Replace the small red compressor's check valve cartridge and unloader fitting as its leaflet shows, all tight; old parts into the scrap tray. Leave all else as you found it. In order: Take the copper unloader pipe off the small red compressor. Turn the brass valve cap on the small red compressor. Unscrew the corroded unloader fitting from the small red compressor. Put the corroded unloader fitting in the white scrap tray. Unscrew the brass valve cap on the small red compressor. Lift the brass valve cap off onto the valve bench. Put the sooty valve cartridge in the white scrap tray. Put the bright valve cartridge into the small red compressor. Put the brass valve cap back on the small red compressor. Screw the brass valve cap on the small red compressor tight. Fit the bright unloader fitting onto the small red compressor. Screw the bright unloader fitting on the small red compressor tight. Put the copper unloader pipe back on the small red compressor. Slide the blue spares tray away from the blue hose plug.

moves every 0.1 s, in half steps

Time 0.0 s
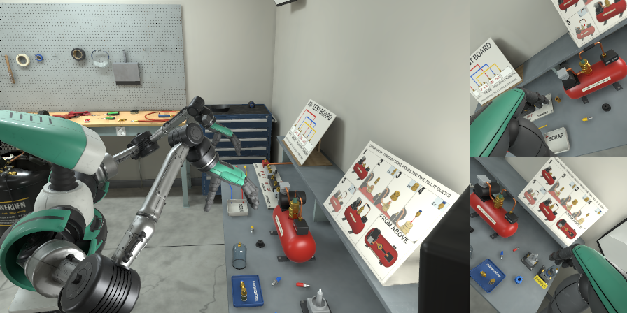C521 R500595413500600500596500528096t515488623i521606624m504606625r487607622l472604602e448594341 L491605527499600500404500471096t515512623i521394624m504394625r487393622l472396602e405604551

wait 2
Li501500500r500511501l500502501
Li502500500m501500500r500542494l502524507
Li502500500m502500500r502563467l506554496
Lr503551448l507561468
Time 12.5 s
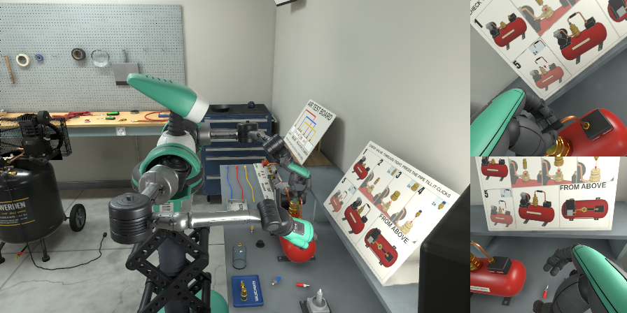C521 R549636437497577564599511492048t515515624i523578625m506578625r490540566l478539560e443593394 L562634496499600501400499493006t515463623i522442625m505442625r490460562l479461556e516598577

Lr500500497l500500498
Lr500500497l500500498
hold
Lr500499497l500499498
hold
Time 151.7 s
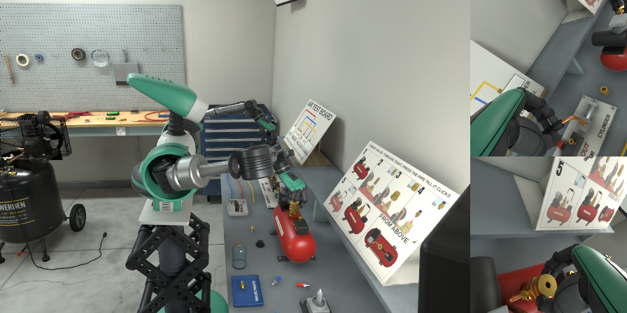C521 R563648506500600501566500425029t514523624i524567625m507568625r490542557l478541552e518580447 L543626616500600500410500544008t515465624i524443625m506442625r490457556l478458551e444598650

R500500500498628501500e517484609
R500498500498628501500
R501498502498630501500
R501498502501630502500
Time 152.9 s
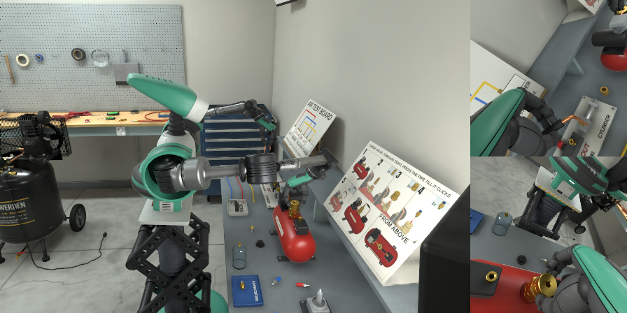C521 R562648506500600499406500533029t515524624i524568625m506568625r490542556l478542551e522589455 L543626616500600500410500544008t516465623i523442625m506442625r490457556l478458551e444598650

Rt500499500i500501500m500501500r500499500
Rt501499500i500502500m501501500r500499500
R501498502502480499500t501498500i500502500m500502500
R500500500502436499500t501498500i500502500m500502500
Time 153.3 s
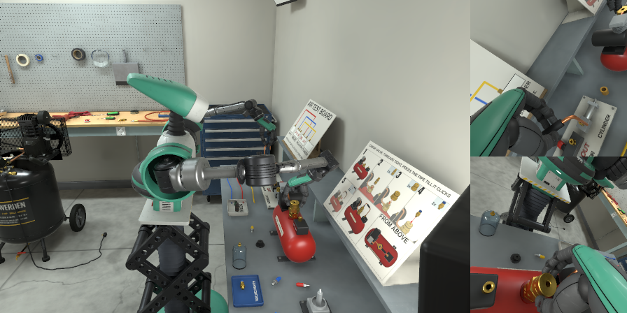C521 R563648506500600500408500538034t515522624i524571625m507571626r490542556l478542551e522589453 L543626616500600500410500544008t516465623i523442625m506442625r490457556l478458551e444598650

R500500500502396499500t500495500i500505500m500507500r500499502l500499502
R499500503502378499500i500505500m500506499r500499503l500499503
R500500504500374500500m500504500r500499507l501498506
R499498503500374500500l501499504e498474543 Lt501488496
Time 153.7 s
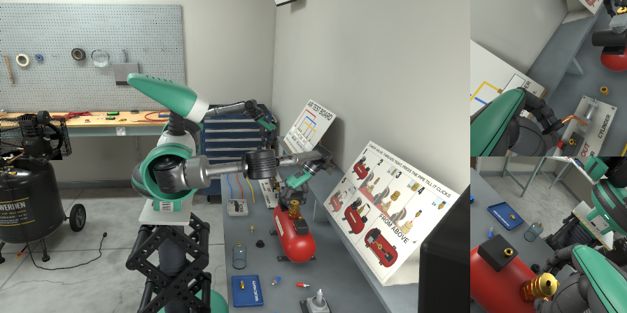C521 R563648507500600501412501453044t515517624i524576625m506577625r490540561l478540556e523588468 L543626616500600500410500544008t516465623i523442625m506442625r490457556l478458551e444598650

R498498501498374501500m500499500r500500504l500500503
R499498498500374500500r500500502l500500502
R499500498500374500500r500500502
R499500498500376500500r500500502
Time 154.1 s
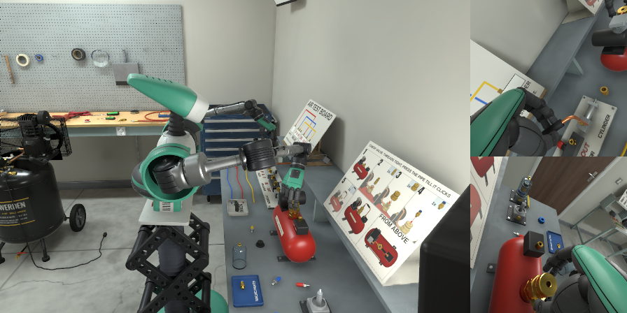C521 R563648507500600501469501405044t515517624i524576625m506576625r490540564l478540558e521582466 L543626616500600500410500544008t516465623i523442625m506442625r490457556l478458551e444598650

R499500498500376500500l501500501e482450451
R499500498500376500500r500500501
R499498498500376500500t500504500i500495500m500496500l501499501
R497500499502378499500t500505500m500495500
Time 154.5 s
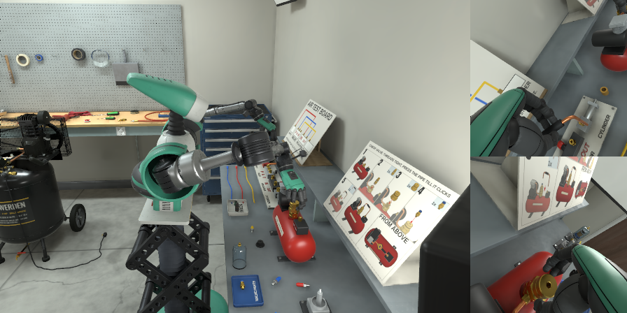C521 R563648506500600500553500415043t515518624i524575625m506575625r490540566l479540559e518573455 L543626616500600500410500544008t516465623i523442625m506442625r490457556l478458551e444598650

R497500499502396499500i500495500m500495500
R497500499500438500500t500504500i500495500m500495500
Rt500504500i500495500m500495500
Rt500499500i500497500m500495500
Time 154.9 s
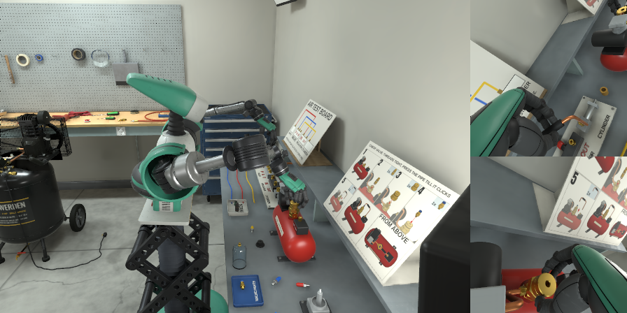C521 R562648506500600499587499450032t515522625i524570626m506569625r490540566l479539559e514572443 L543625616500600500410500544008t516465623i523442625m506442625r490457556l478458551e444598650

Rt500501500m500499500
R500500500503504501500t500508499i499495499m500497499r500500499l500500499
R500498500502540499500t501517496i499492498m500494497r500500497l500500498
R500498500500586500500t502523494i498489497m499490496l501500497
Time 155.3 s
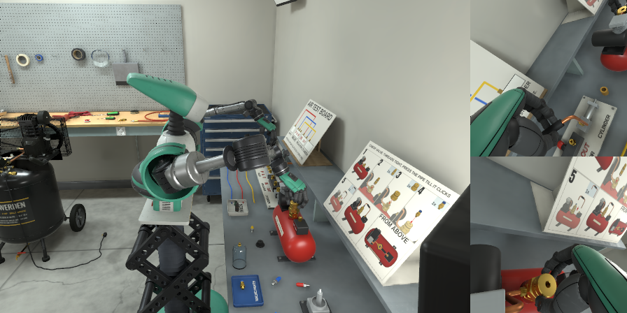C521 R563648506500600500582500442030t515523625i524568626m507568625r490540565l479539559e515572445 L543625616500600501410500544008t516465623i523442625m506442625r490457556l478458551e444598650

R501498502498616501500r500500497e529514592
R501498502498624501500t503523494i498488497m499490497r500500497l501501497
R501498502497626499500r500500497
R500496500497626499500t504522494r500500497l500500498
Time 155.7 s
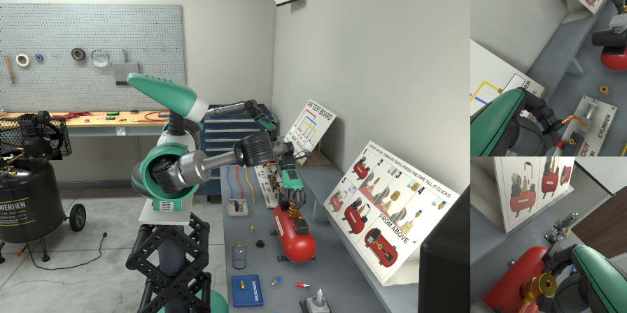C521 R562648507500600500513500401029t514524624i524568626m505568625r490540561l479540555e520577462 L543626616500600500410500544008t516465623i523442625m506442625r490457556l478458551e444598650

R501496502500626500500r500501497l500500498
R501496502500626500500
R501498502500626500500
R502498499500626500500m500489496r500501498l500501498
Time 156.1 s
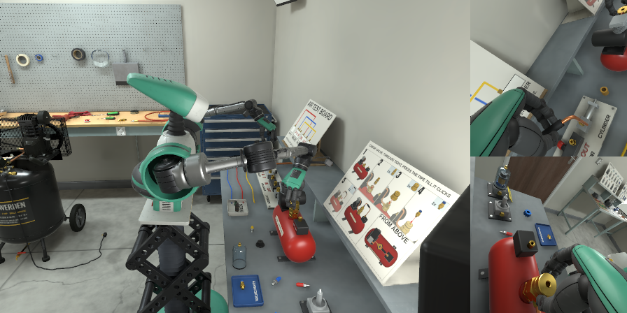C521 R562648507500600500432500427029t514524624i524568626m505568626r490541558l479540553e522586469 L543626616500600501410500544008t516465623i523442625m506442625r490457556l478458551e444598650

R502498499500626500500
R502498499500626500500e498512452 Lt500488496
R502498499499626498500t508521494i498487496r499501499l500501499
R502496499499624498500t509518496i498489497m500490497
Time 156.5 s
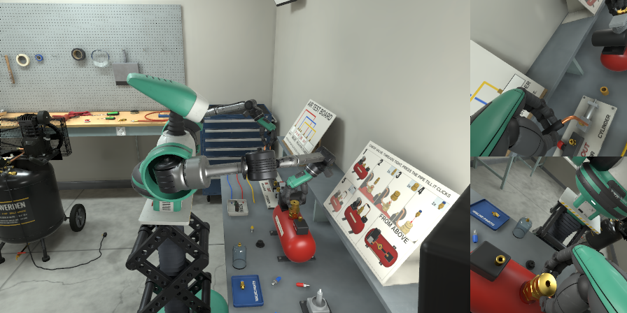C521 R562649507500600499400500504027t508525624i525568626m506568625r490542557l478541551e523590462 L543626616500600500410500544008t515465623i523442625m506442625r490457556l478458551e444598650

R502496499502588499500t506507499i499496499m500496499r500501500
Rt502499500i499501500m500502500r501499501l500499501
Rt502498500i499502500m500502500
R501498497502498499500t503498500i499502500m500502500
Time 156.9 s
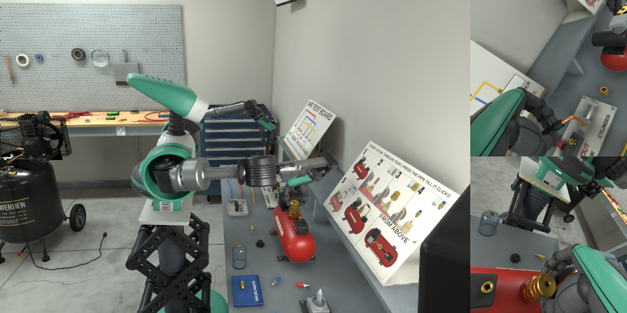C521 R563648507500600500409500541031t508524624i525570626m506569626r491541557l478541552e522589452 L543626616500600500410500544008t515465623i523442625m506442625r490457556l478458551e444598650

R499498498502462499500t502498500i500502500m500502500
R500500500502416499500t502496501i500504500m500504500
R499500503500386500500t503494500i500507499m500507499r499500503l501499502
R499500503500378500500t504496500i499505499m500505499r499499504l501499505e503488575
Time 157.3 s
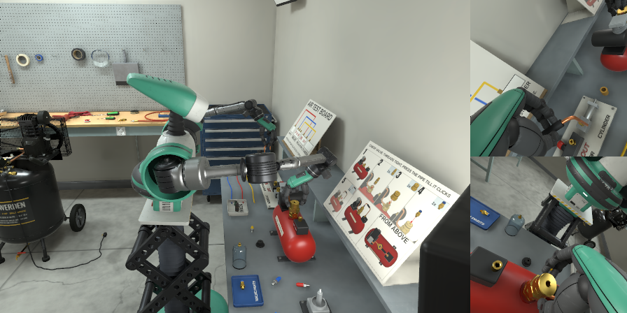C521 R563648506500600501400500496040t511519624i524574626m506574626r491541558l478540552e523590462 L543626616500600501410500544008t515465623i523442625m506442625r490457556l478458551e444598650

R498500501500376500500i499502500
R500498500500374500500t502499500r500501504
R499498498499374498500r500501504l500500502
R499500498497376499500t501500501l500500502
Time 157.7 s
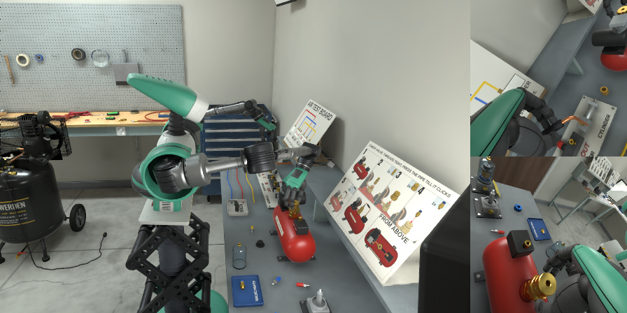C521 R563648507500600501438501422044t514517624i523576626m506577625r490541563l479539557e522585468 L543626616500600500410500544008t515465623i523442625m506442625r490457556l478458551e444598650

R499500498498376501500r500500502
R499500498500378500500r500499501l500500502e485450463
R499498498500378500500r500499501
R499500498500378500500
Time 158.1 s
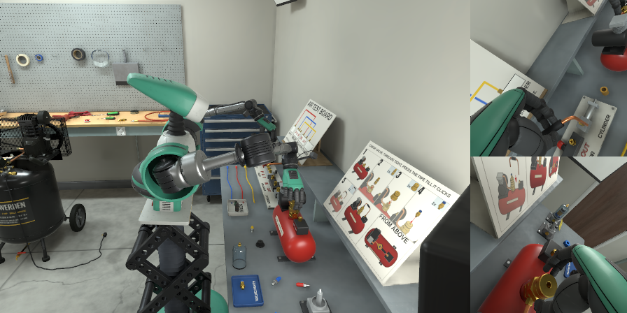C521 R563648507500600500519500402044t514518625i523576626m506577625r490540566l478539559e519576461 L543626616500600500410500544008t515465623i523442625m506442625r490457556l478458551e444598650

R499500498500378500500
R499500498502378499500
R499500498503378501500
R497500499503380501500
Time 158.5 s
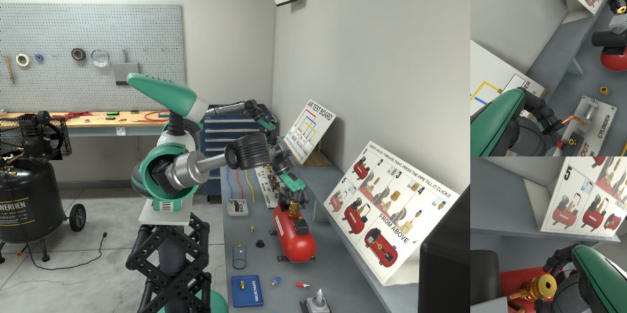C521 R563648506500600500587500450044t514518625i523576626m506577625r490540566l478539560e514572443 L543626616500600500410500544008t515465623i523442625m506442625r490457556l478458551e444598650

R499500498502380499500e454510398
R499500498502380499500t501502500i500498500m500499501
R500498500503388501500t501506500i500494500m500496501
R502498499503402501500m500495500
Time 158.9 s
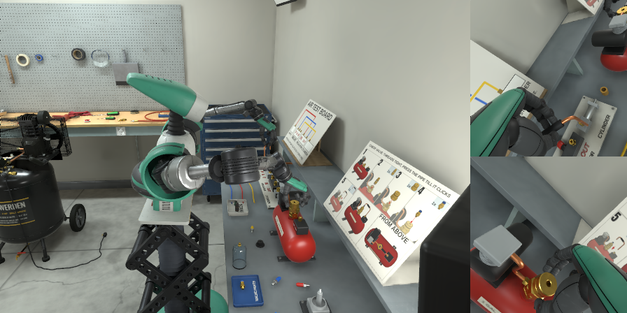C521 R562649506500600499595501530040t515520625i523574626m506576626r490540566l478539560e506575425 L543626616500600500410500544008t515465623i523442625m506442625r490457556l478458551e444598650

R504498500504418500500t500505500i500494500m500494500
R504498500504448498500t500505500i500494500m500494500
Rt499500500i500499500m500495500
Rt499502499i500498499m500499499
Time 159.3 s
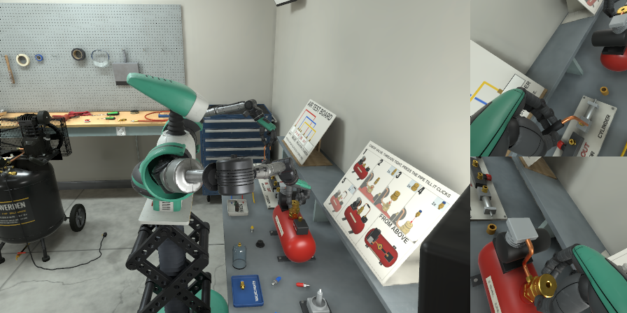C521 R563648507501600499576500565033t516522625i524569626m506569626r490540566l478539560e503579420 L543626616500600500410500544008t515465623i523442625m506442625r490457556l478458551e444598650

Rt499511497i500495498m500497498r500500499l501500499
R501500497501500502500t500519495i499491498m500493497r500500497l501500497
hold
Rt500519495i499491498m500492497r500500497l501500497
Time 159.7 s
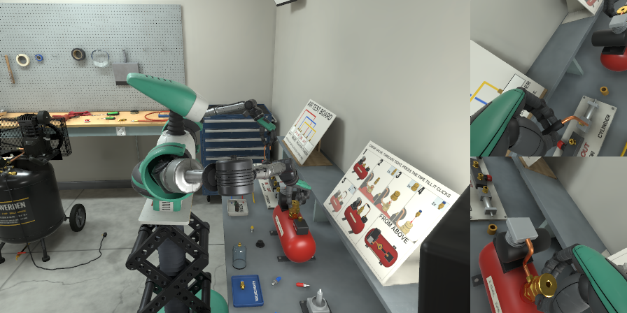C521 R563648506500600500576500565030t516524624i524568625m506569625r490540563l479539557e503579420 L543626616500600500410500544008t515465623i523442625m506442625r490457556l478458551e444598650

Rt500520494i498489497m500491497r500500497l501500498
R502500499500520500500t502532489i498483495m500485495l500500498e503502503
R501500497498554501500t504542481i497478492m499480491r500500497l500500498e510506508
R501500497498582501500t504543480i497478492m499479491l500500498
